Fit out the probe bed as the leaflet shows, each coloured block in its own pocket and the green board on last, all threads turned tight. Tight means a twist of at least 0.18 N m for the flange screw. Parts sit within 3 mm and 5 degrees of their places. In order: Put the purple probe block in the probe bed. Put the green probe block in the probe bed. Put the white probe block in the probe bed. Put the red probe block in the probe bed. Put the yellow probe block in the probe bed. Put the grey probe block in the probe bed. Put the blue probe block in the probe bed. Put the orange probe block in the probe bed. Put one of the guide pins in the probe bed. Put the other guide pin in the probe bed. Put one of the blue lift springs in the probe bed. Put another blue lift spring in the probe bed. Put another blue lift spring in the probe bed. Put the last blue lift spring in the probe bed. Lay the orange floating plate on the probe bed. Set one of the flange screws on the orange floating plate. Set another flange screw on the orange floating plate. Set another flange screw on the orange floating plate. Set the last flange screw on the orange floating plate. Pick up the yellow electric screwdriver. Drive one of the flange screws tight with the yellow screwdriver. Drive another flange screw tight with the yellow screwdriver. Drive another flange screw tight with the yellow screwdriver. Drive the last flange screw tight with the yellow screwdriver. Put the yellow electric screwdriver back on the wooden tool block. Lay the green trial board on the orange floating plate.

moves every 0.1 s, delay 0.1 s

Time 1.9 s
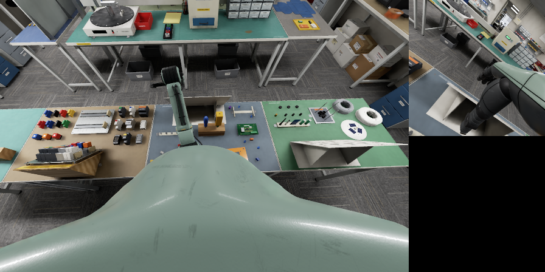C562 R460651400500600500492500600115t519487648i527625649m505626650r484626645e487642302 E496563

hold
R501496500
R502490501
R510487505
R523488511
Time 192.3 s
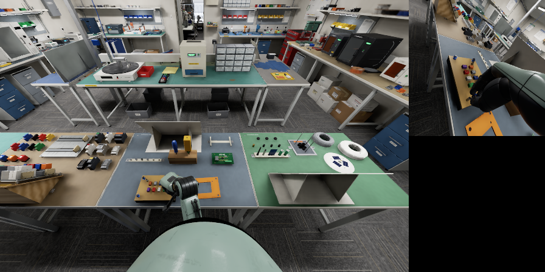C544 R458676323496600502428496569004t519544649i531565650m508569650r486552568e505665234 E500545

R499504499
hold
hold
hold
Rt499507498m500497499
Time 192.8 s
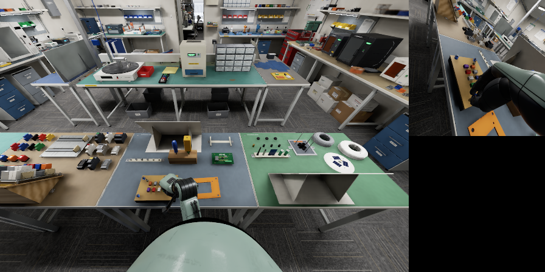C544 R458677323496600502428496569004t519544649i531565650m508569650r486552568e506665233 E500545

hold
hold
R500502501
R500504501
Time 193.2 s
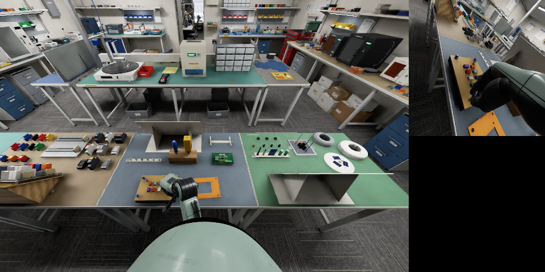C544 R458677323496600502428496569004t518544649i531565650m508569650r486552568e506665233 E500545

R500505500499500499500
R500506500
R500508500500500500500
R500509500
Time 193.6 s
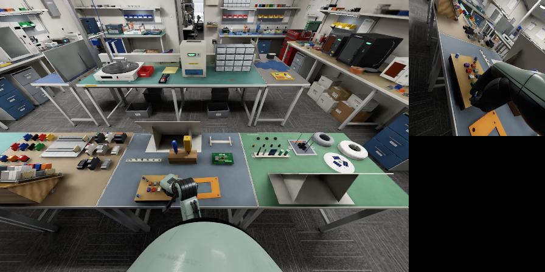C544 R458680323496600501428497569004t518544649i531565650m508569650r486552568e506665232 E500545

R500508500
R500507500
R500504500
R500501500
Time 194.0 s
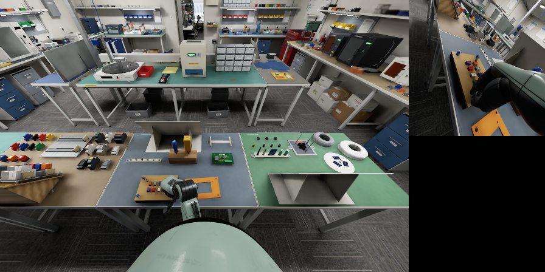C544 R458683323496600501428497569004t518544649i531565650m508569650r486552568e506664231 E500545

hold
hold
R500501500t501504499i500498499m500498499
Rt499500500i500499500m500499500
Rt500499500i500501500m500501500
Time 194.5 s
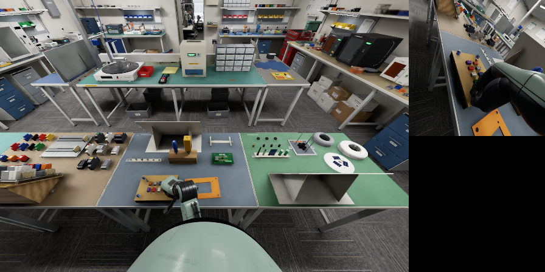C544 R458683323496600501428496569005t518543649i531565650m508569650r486552568e506664231 E500545

hold
Rt500499500i500502500m500501500
Rm500501500
Rt500495500i500506500m500505500r500500501
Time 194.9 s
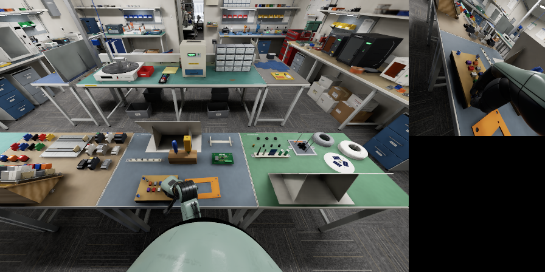C544 R458683323496600501428496569008t518542649i531567651m508571650r486552568e506664231 E500545

Rt501493500i499510500m500508500r500498505
R500496500t501495500i499508500m500506500r500497508
R501490500t501498500m500501500r500497508
R505486504500502500500t501500500r500499506
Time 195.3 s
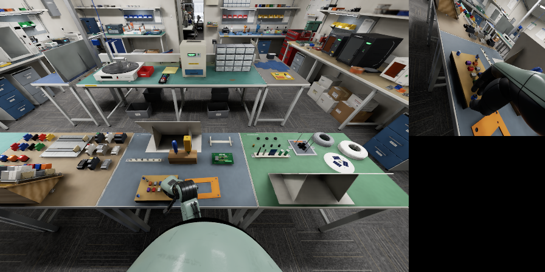C544 R458681323496600501428496569022t518536649i530576651m508578650r487549575e506664231 E500545

R510485507500505500500r500500504
R516490512500509499500
R521496515499512499500
R518499513499510500500r500500501
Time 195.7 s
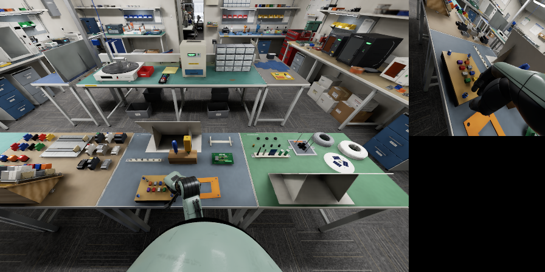C544 R466677329497600501439497579021t519536649i530576651m508576650r486549579e505665235 E500545

R512500508500506499500
R506500504
hold
hold
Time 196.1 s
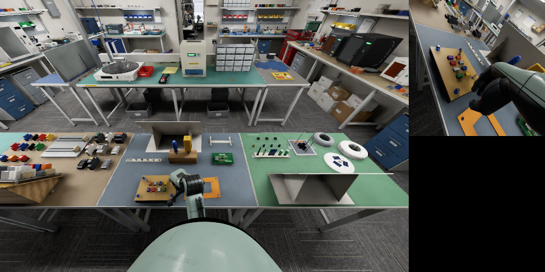C544 R468677330498600501441497581021t519536649i530576651m508576650r486549580e504665236 E500545

hold
Rt500495501i500507501m500496497
Rt500481503i498523503m499483483
Rt500464502i493538501m499478462
Rt501460498i491538497m499483451
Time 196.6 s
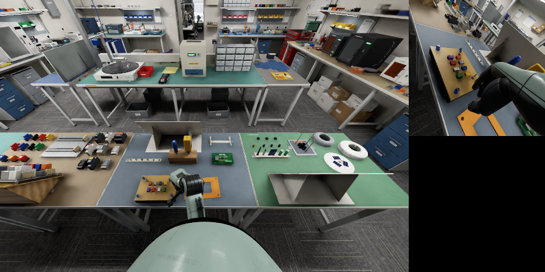C544 R468677330498600501441497581042t519518652i528600654m507559631r486549580e504665236 E500545

Rt501469496i492526495m501492463
Rm501499482
Rm501499493
Rm500501495
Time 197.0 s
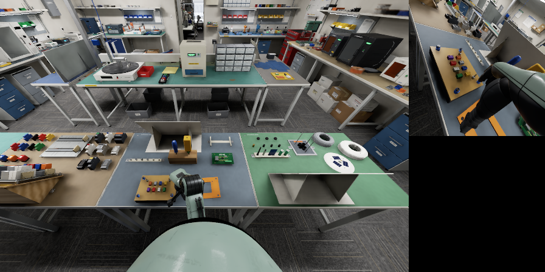C544 R468677330498600501441497581082t520488648i520625648m508552594r486549580e504665236 E500545

hold
Rm500501498
R502500501500501500500t499508501i499491502
R506500504500503500500t499511502i499488502
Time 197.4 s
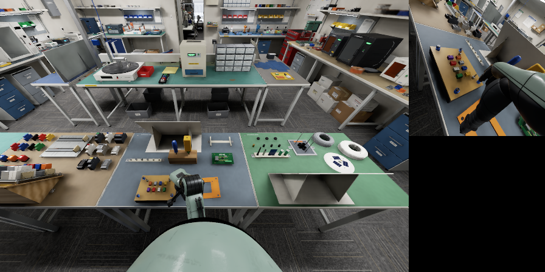C544 R469677331498600501442497582076t520491648i520620649m508553590r486549580e504665236 E500545

R511500508500505500500t500513501i500486501
R517501513500508500500t500512500i500488500
R523502517500511500500t500510500i500490500
R529503520500513499500t500509500i500490496
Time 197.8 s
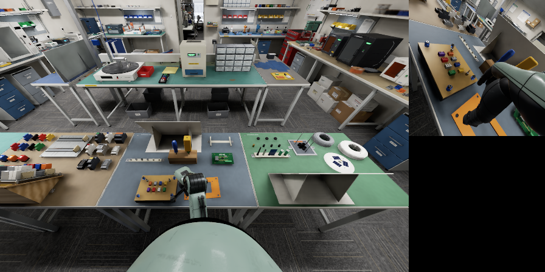C544 R476677336497600501452497588055t520505649i520606650m508553590r486549580e504665238 E500545

R531504521499514499500t500508497i500490490
R532506522499514499500t500510490i501490485
R531510522500514498500t501510484i502491484
R529515520500515498500t502509483i502492490
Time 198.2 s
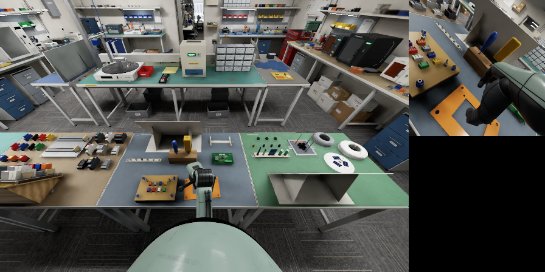C544 R491681347499600500475499597033t520519637i522590632m508553590r486549580e503665243 E500545

R524517517500514499500t501504490i501496496
R517520512500511499500t501505495i500497499
R510520507500509499500
R504515503500506499500t501503499i500499500
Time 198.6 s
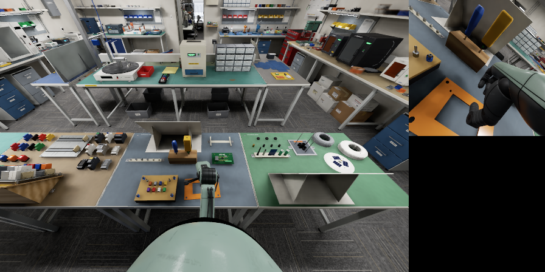C544 R498689352499600499490501599026t522524629i522586630m508553590r486549580e503665243 E500545

R501509501t500502499
R500505500501501499500t499499501i500498500m500500499r500500499
R500503500t500501500i500499500r500499500
Ri500501500r500499500
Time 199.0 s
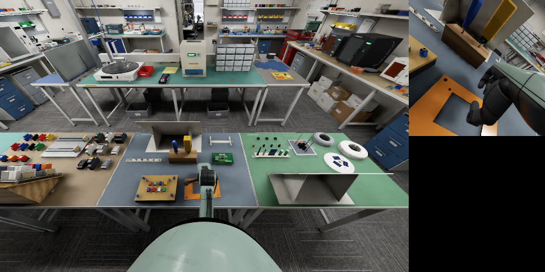C544 R498692352500600500492500600024t521525629i522585630m508553589r486548579e503665242 E500545

Ri500501500r500500501
Rm500500501
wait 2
R499504499
R499508499
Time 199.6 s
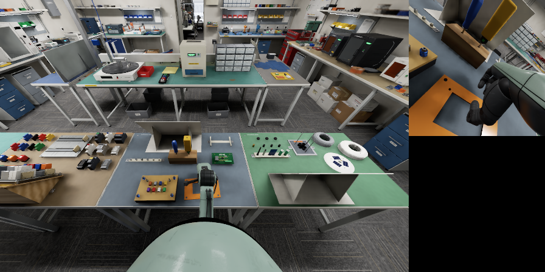C544 R498692352500600500492500600024t522527629i522586630m508553590r486548580e503665241 E500545

R499512499
R500514500500499501500
R500513500
R500509500500500500500
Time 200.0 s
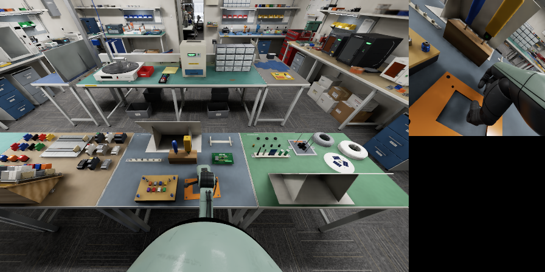C544 R498697352499600500491500600024t522527629i522586630m508553590r486548580e503665240 E500545

R500505500
hold
hold
Rt500502500i500499500
Rt500505500i500495500
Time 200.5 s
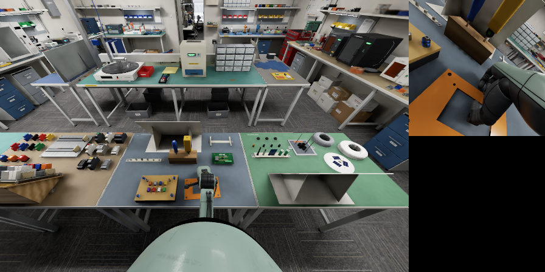C544 R498699352500600500491500600023t522527629i522586630m508553590r486548580e503665239 E500545

Rt500508500i501492500
Rt500510500i501490500
Rt500508500i501489500
Rt500502500i500500501
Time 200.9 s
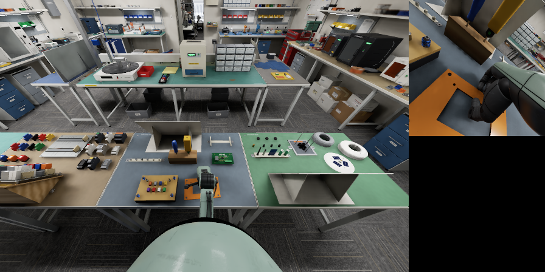C544 R498699352500600500491500600012t522534630i523578631m508553590r486548580e503665239 E500545

Rt501500497i501495497m500500498r500500498
Rt501506495i502490494m500499496r500500496
Rt501508495i502488494
Rt501510496m500500496r500500496
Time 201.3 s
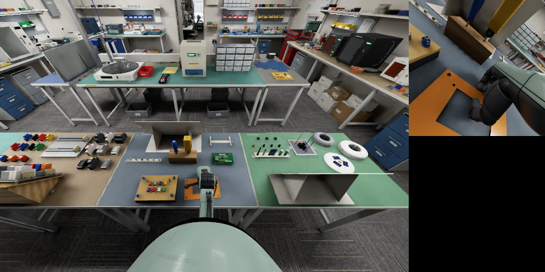C544 R498699352500600500491500600012t522534629i523577630m508552586r486548577e503665239 E500545

Rt501514495i503485494m500500496r500500497
Rt501514494i503484493m500500496r500500497
Rt501515494i503483493m500500496r500501497
Rm500500496r500501497
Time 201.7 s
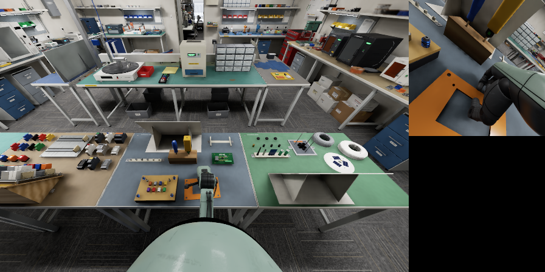C544 R498699352500600500491500600012t523533629i524577631m508552582r486549573e503665240 E500545

hold
Ri503484492m500500496r500501497
hold
R500499499
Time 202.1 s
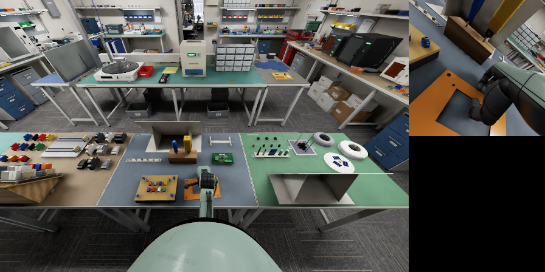C544 R498699352500600500492500600012t523533629i524576631m508552577r486550569e503665240 E500545

R499497499m500502499r500501498
R500493500
R500490501
R500488500
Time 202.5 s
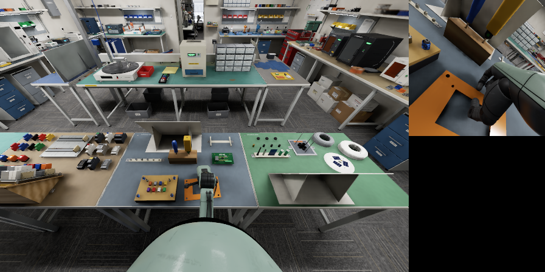C544 R498696352500600500491500600013t523533630i525576631m508554576r486551568e503665240 E500545

R500487500
R500490500
R500493500
R500495500
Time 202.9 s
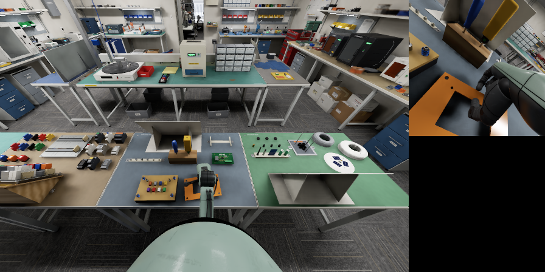C544 R498692352500600500491500600013t522533630i525576631m508554576r486551568e503665241 E500545

R500497500t502516491r500501500
hold
hold
hold
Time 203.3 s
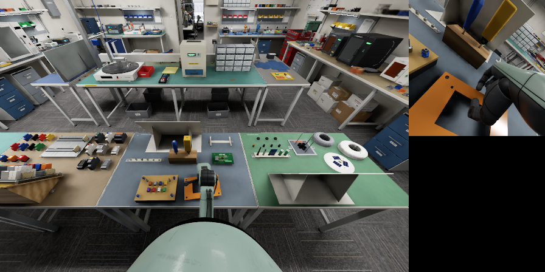C544 R498691352500600500491500600013t523533630i525576631m508554576r486552568e503665242 E500545

hold
hold
R500494500
R500488500
R498480499499501500500
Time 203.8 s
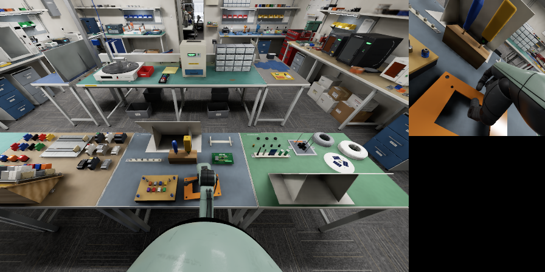C544 R498689352500600500491500600013t523533630i525576631m508554576r486552568e503665243 E500545

R494474496499501501500
R484471490498501501500
R474472484498501501500
R464480478498501502500
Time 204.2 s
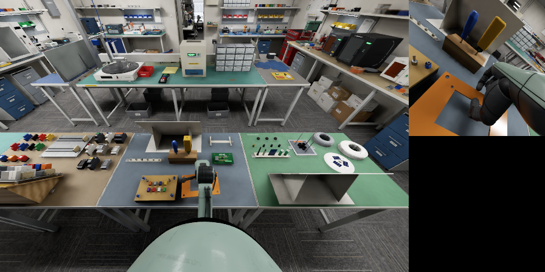C544 R493678348499600499493501600013t523533630i525576631m508554576r486552568e503665246 E500545

R456490474497502502500
R451497477497502502500
R449499483497501502500
R447500494497501502500
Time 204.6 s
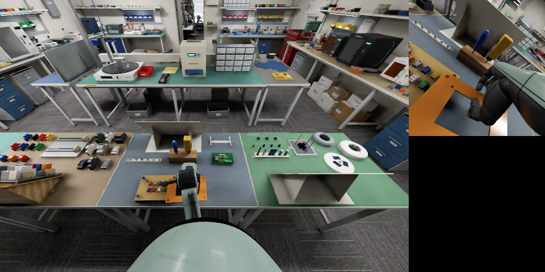C544 R473674338496600496496504600013t523533630i525576631m508554576r486552568e502665244 E500545

R447500505498502503500
R450500514498502503500
R455500519498501502500
R461500520498501502500
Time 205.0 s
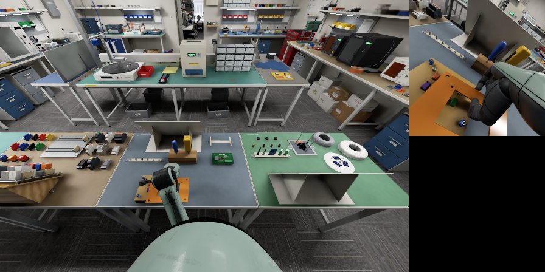C544 R450674341494600493499507600013t523533630i525576631m508554576r486552568e494664256 E500545

R467501518498501502500
R474503514499501502500
R481505511
R489507506500500501500
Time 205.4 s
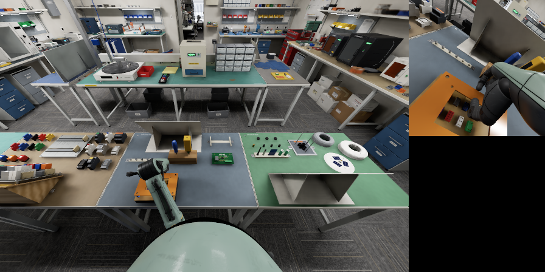C544 R436675348492599491500509600013t523533630i525576631m508554576r486552568e488661263 E500545

R495506503
R499505501500500501500
hold
R500501500
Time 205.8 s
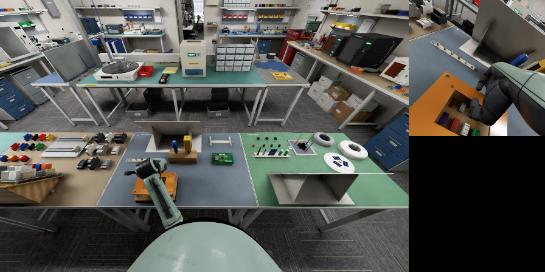C544 R434678349491599491500509600013t523533630i525576631m508554576r486552568e487661263 E500545

R500500500
hold
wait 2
R501501500
R501503500500499500500
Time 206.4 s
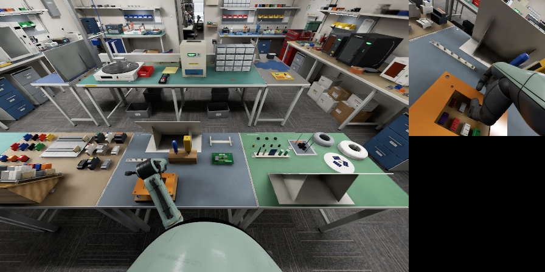C544 R434679349491599491500509600013t523533630i525576631m508554576r486552568e488661263 E500545

R500504499
R500503499500499500500
R501502500
R501502500
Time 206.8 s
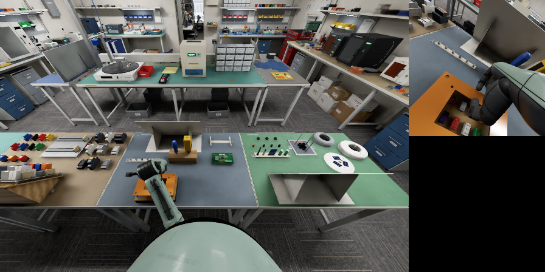C544 R434680349491599491498509600013t523533630i525576631m508554576r486552568e488662262 E500545

R500502500
R500502500
R500502500i501486493
R500502500
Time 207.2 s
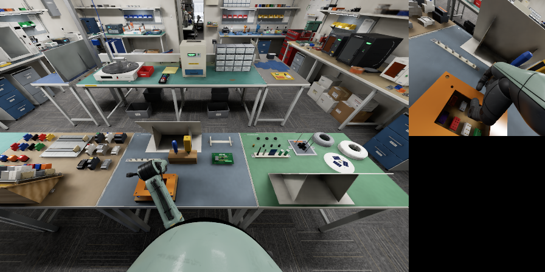C544 R434681349491599491498509600013t523533630i524576631m508554576r486552568e489662262 E500545

hold
hold
hold
R500501500499499500500
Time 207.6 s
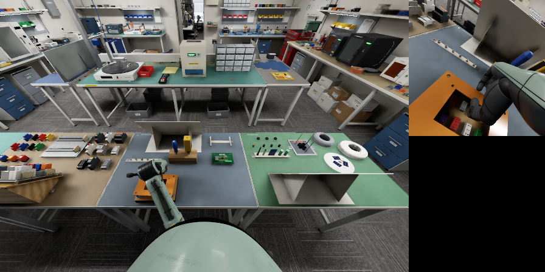C544 R434681349491599491498509600013t524533630i523576631m508554576r486552568e489662262 E500545

R500503500
R500503500500499500500
R500503500
R500502500
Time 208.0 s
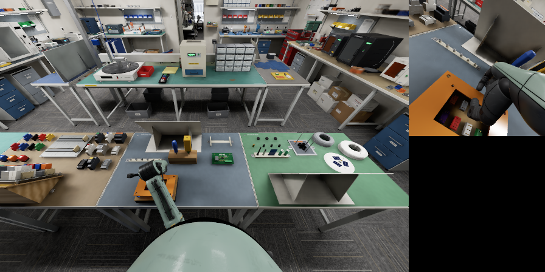C544 R434683349491599491497509600013t524533630i523576631m508554576r486552568e489662261 E500545

R501502500
R501502500
R500502500
R500503500
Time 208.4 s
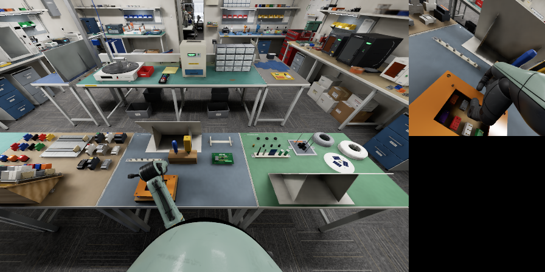C544 R434684349491599491497509600013t524533630i523576631m508554576r486552568e489662261 E500545

R500504500
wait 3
R500501500
R500499500
R500497500
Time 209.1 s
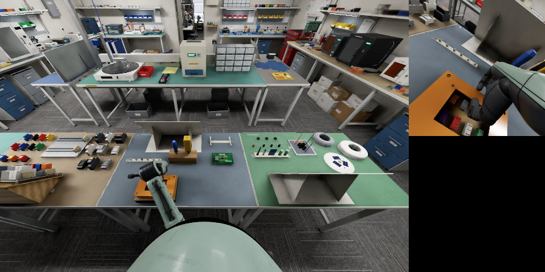C544 R434683349491599491497509600013t524533630i523576631m508554576r486552568e489662261 E500545

R500495500
R500494500
R500494500
R500494500
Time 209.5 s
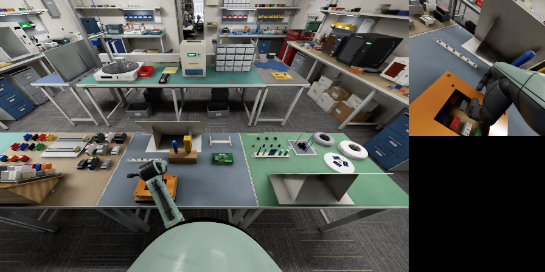C544 R434681349491599491497509600013t524533630i523576631m508554576r486552568e489662262 E500545

R500495500
R500497500
hold
R500499500t500517491
